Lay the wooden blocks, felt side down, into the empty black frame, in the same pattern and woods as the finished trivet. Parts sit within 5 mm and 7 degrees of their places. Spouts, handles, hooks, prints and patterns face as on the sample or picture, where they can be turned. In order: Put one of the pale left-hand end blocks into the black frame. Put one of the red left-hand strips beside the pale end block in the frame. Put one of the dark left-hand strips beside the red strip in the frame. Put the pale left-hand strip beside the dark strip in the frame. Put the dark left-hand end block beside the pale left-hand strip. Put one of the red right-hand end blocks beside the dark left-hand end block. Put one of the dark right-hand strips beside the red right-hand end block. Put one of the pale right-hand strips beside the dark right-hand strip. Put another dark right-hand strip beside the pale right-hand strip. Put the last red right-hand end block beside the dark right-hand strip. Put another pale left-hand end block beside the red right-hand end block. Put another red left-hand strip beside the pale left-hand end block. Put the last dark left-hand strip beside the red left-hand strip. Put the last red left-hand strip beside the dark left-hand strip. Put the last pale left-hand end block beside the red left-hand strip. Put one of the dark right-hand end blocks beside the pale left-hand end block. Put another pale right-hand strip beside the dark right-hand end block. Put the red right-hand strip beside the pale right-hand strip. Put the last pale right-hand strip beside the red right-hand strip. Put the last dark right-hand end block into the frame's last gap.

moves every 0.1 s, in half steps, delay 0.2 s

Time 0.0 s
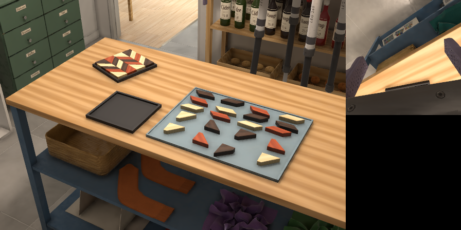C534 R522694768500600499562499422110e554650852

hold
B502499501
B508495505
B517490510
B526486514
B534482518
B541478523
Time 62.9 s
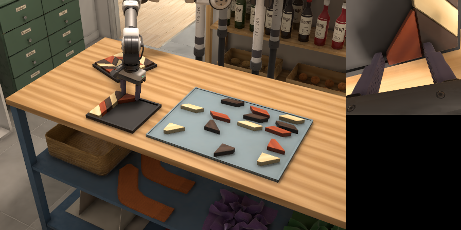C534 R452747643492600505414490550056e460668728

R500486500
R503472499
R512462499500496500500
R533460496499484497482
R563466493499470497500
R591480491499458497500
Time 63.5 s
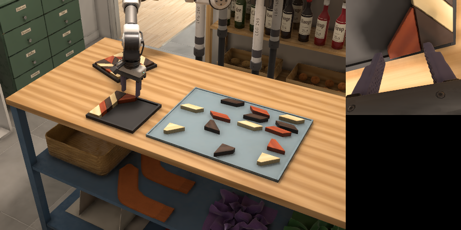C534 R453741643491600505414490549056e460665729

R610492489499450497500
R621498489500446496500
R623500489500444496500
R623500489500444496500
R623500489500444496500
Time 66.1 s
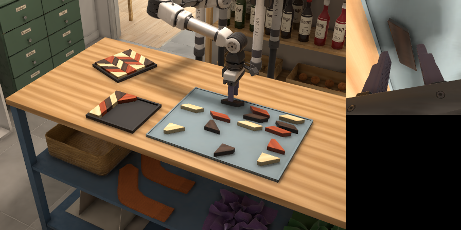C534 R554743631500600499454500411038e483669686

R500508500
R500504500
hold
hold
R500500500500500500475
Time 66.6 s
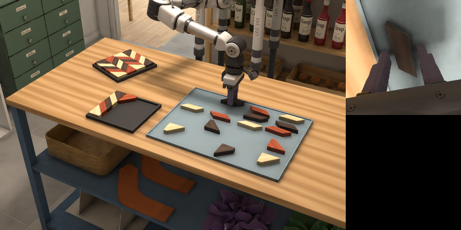C534 R554747631500600500454500411038e483670686

hold
hold
hold
hold
hold
hold
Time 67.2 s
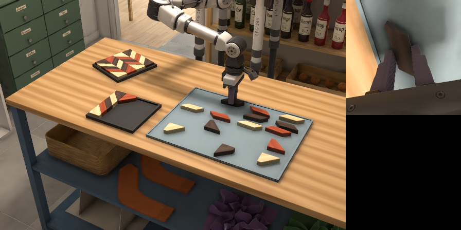C534 R554747631500600500454500411023e483670686

hold
R500488500
R498476499
R491462500501498498500
R480454499503496499500
R450458498503490499500
R419470498503484499500
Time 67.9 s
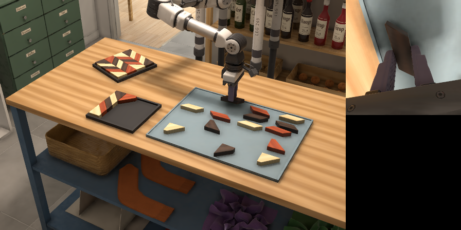C534 R553742631501600500455500411023e483668687

R392484499505480498500e450510558
R378494499507476499500e455512556
R372500498507476499500e460510556
R372500498507476499500
R372500498507474499500
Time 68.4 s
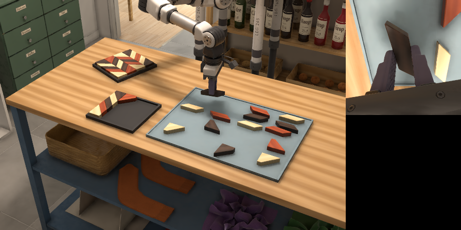C534 R530735631502600504469504405023e473667699

R372502498506474501500
R370502497506474501500
R370500497506474501500
R370500497506474501500
R370500497506474501500
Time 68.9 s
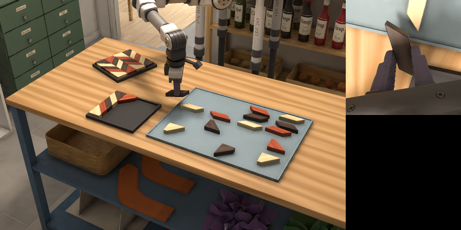C534 R496735631502599510492510401023e466669711

R370504497505474503500
R372510498505474503500
R385516498505478503500
R404520496505482503500
R437518496503486504500
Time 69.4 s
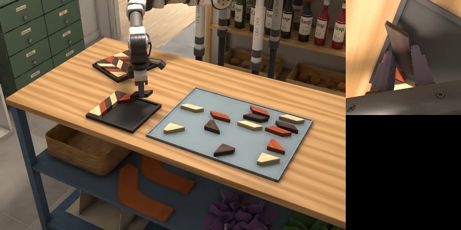C534 R461736632499599516515516402023e465671713

R468512498501492503500
R489506499
hold
hold
R501500498
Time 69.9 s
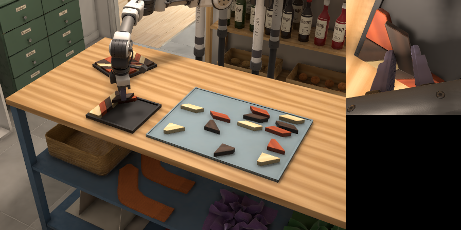C534 R446740632495598518525519405023e466674710

hold
R503504499
R504508500
R504512502
R501512503
R499510502
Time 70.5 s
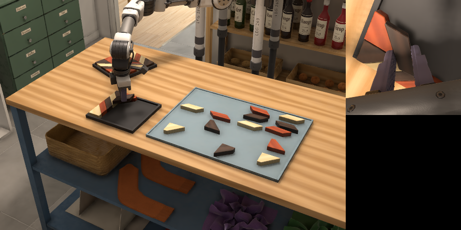C534 R446741632495598518525518405023e466674710

R499510502
R499510502
R498510504
R498510504
R499510502
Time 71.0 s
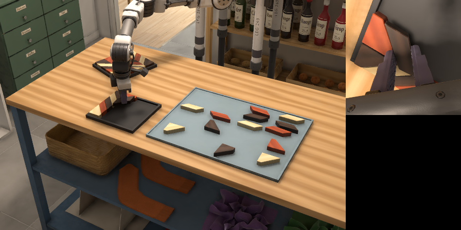C534 R446744632495598518525518405023e465676710

R499510502
R500508500
hold
R500502500
hold
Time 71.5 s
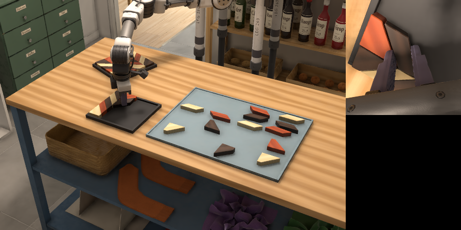C534 R446746633495598518525518405023e465677711

hold
R500502500500500500510
R500502500500500500508
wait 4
R500494500
R500484500
R504472500
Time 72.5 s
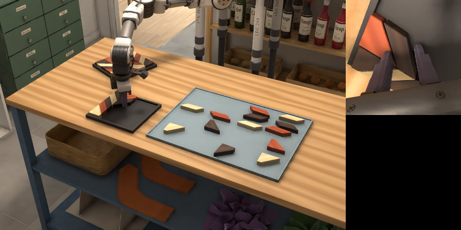C534 R446747633495598518525518405031e465677711

R512460499498504499500
R536458495496512498507
R569466491494522499500
R600480486494532499500
R621492483492540498500
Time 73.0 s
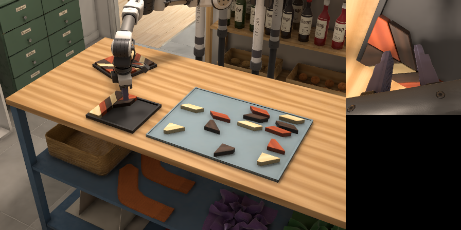C534 R450739632497599517521517404031e465673712

R630498483489542499500
R635500483489544499500
R635502483489544499500
R633508482490544502500
R621512483490542502500
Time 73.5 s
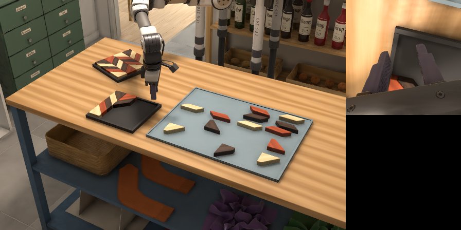C534 R481736627501600509486509401038e465670711

R607516485491538500500
R581518488493528501500
R548516492497516501500
R521510497498508499500
hold
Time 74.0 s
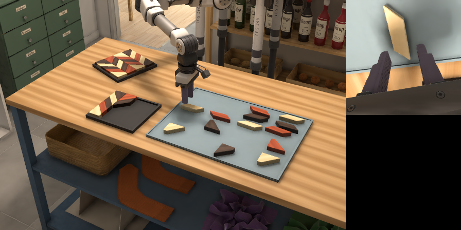C534 R511740623501600500454501411038e470670703

hold
hold
hold
R498510499
R499522497
R499526497
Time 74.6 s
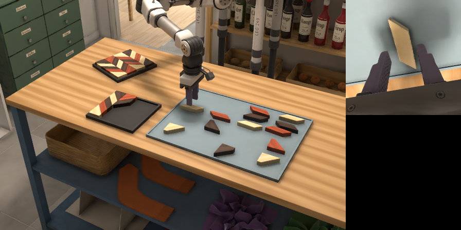C534 R514741622501600500450500413038e471671702

R500522500
R500514500
R500508500
R500504500
hold
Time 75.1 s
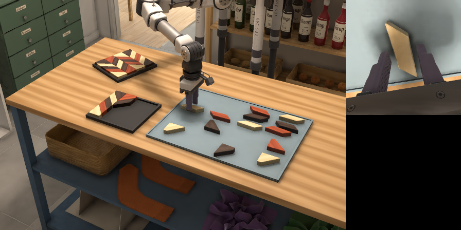C534 R513746622501600500450500413038e471673701

R500500500500500500475
hold
hold
hold
hold
hold
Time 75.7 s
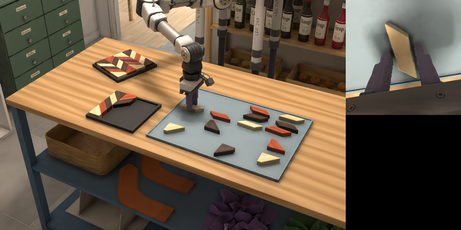C534 R513747622501600500450500413025e471673701

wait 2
R500488500
R498476499
R493462501502498501500
R482454500502494501500
R455458501503486499500
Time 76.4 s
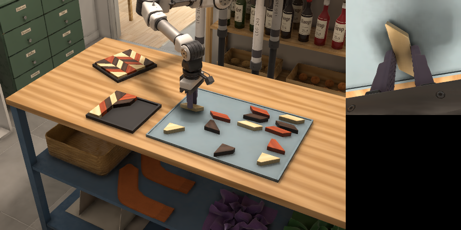C534 R513744622501600500451500413023e471672701

R427470500504478497500
R404484500506470496500
R391496501508466497500
R386500501507464499500
R386500502506464501500
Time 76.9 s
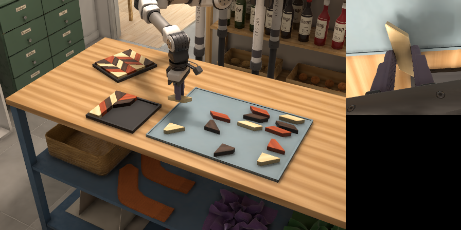C534 R499735622502600503465503406023e468669706

R386500502506464501500
R384500502507462499500
R384504502508462502500
R386510501508464502500
R398516500505468503500
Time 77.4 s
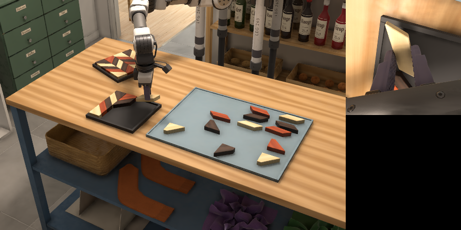C534 R468735624502599510498510401023e467671708

R413520500504472502500
R443516499504480502500
R472512498502490501500
R490508497
hold
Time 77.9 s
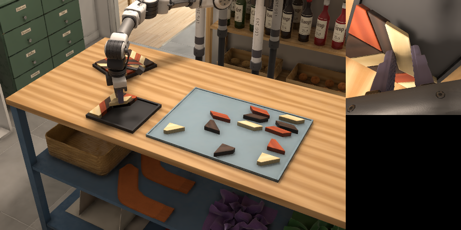C534 R443739625498599515524515404023e469675703

hold
hold
R502502501
R502506501
R500510500
R499510502
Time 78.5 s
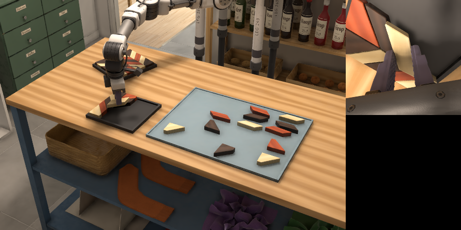C534 R442740624497599515525515404023e470676702

R501510503
R501510503
R499512502
R499512502
R499512502
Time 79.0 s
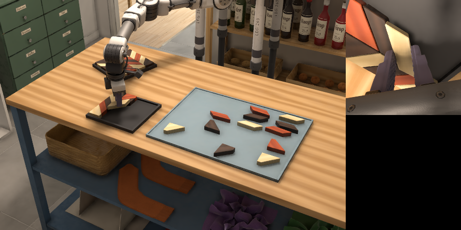C534 R442743625497599515525515404023e469677703

R499510502
R499510502
R499508502
R499506502
hold
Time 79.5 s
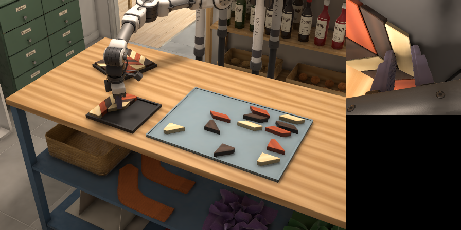C534 R442746625497599515525515404023e469679703

hold
R500502500500500500510
R500502500500500500508
hold
hold
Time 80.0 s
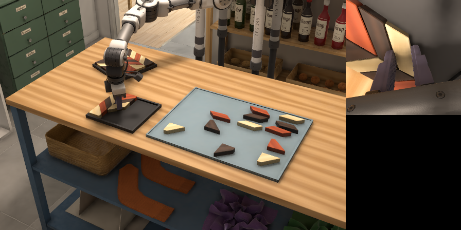C534 R442746625497599515525515404023e469679703

R500494500
R500486500
R504472500
R512460499500502500500
R536460495500506500503
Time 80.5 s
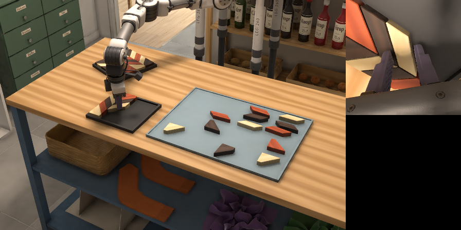C534 R442745626497599515525515404031e469678703

R565466489498510499500
R593480487498514499500
R612492485496518500500
R624498482496520500500
R627500481496520498500
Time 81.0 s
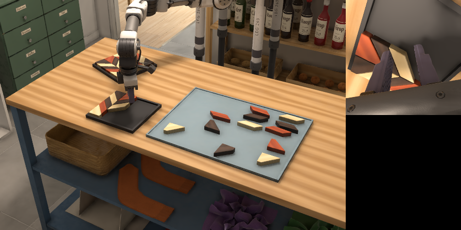C534 R458736623498599514517514402034e469673705

R627500481496520498500
R624500482496522498500
R625500480496522500500
R625500480494520499500
R624500482494520499500
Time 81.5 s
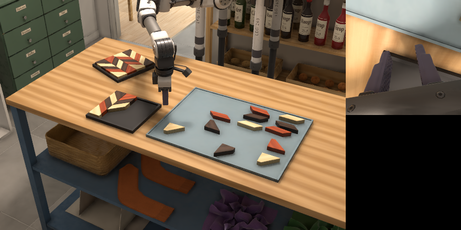C534 R491736617501599510498510401034e471671700

R624500482496520500500
R624500482496520500500
R624502482496520500500
R622500481496522500500
R623500480496520500500
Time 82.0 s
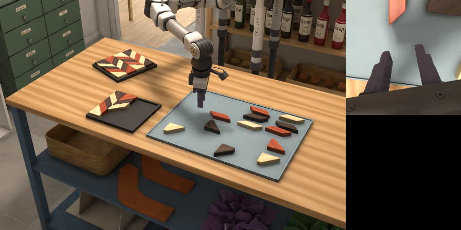C534 R525736612501600505479505402034e480670689

R623502480496520500500
R622508481496520500500
R615512482497520501500
R603516485497516501500
R577518488497512501500
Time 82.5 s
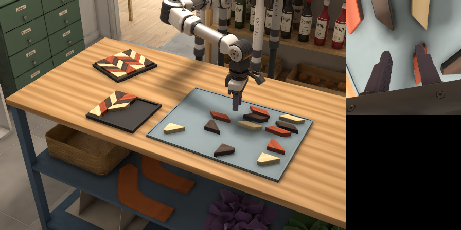C534 R558737606501600502461502408034e496670675

R543516494497508501500
R519510498
hold
hold
hold
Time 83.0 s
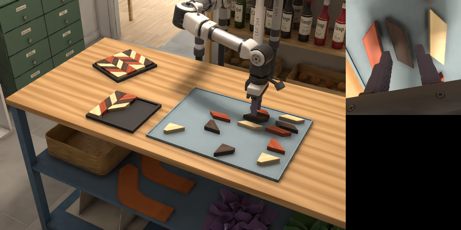C534 R572741604500600500454500411034e509672667

R502510501
R503520504
R503526504
R500522500
R500516500
R500508500
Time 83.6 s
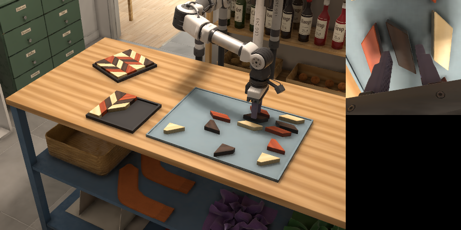C534 R572745604500600500454500411034e509674667

R500504500
hold
R500500500500500500479
hold
hold
hold
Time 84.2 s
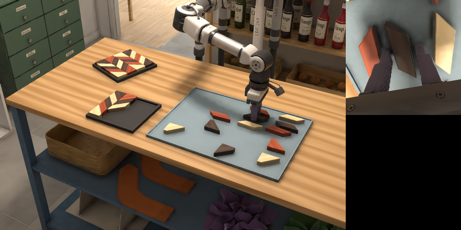C534 R572747604500600500454500411034e509675667

hold
hold
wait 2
R500488500
R500476500500502500500
R493462501500504500500e490486506
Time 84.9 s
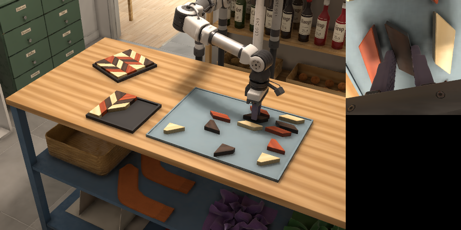C534 R572747604500600500454500411023e509675667

R481456502500510500500e485484508
R453458502497524501500
R425468504497538501500
R402482506499550502500
R388494506498556504500
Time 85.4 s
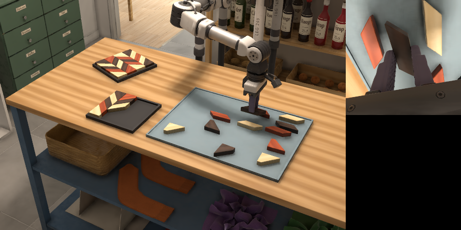C534 R568737604500600499446499416023e505671669

R383502508498560504500
R383502508498560504500
R383500508498560504500
R383500508500560504500
R382500510500560504500
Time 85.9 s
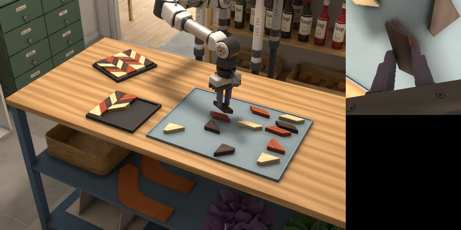C534 R539735607497600498412497453023e489667681

R382500510500560504500
R383500508500560504500
R383500508500560504500
R385500509500560504500
R385500509502558505500
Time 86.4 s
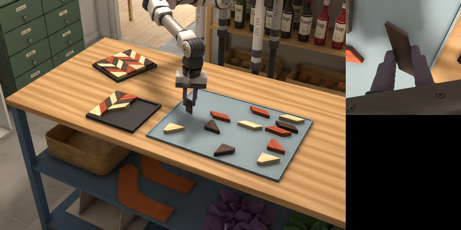C534 R507735610493600501401493508023e478665693

R383500508502558505500
R385498509502560505500
R384500510503560504500
R385500509503560504500
R385504509503560504500
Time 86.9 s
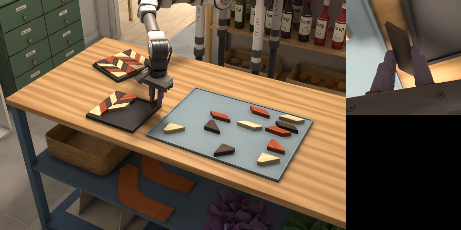C534 R476735613492599507420489559023e474665698

R387510508503558504500
R398516508503552504500
R415518506503542504500
R445518502502528501500
R473514500502514501500
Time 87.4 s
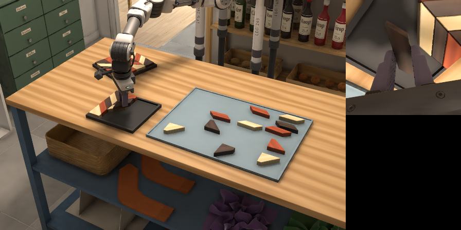C534 R446737616496599513462486591023e476671694

hold
R497502501
hold
hold
hold
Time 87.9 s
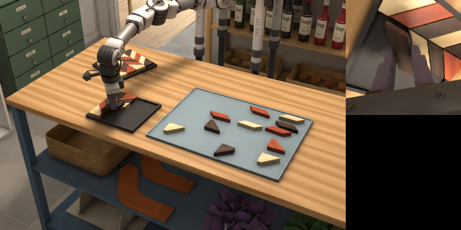C534 R438740617497599515475484596023e479676689

R502504501
R502508501498502499500
R499512502
R498512504
R498512504
R499510502
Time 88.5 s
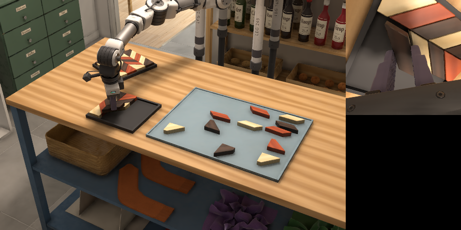C534 R438741617497599514476485596023e479676690

R499510502
R499510502
R498510504
R499510502
R499510502
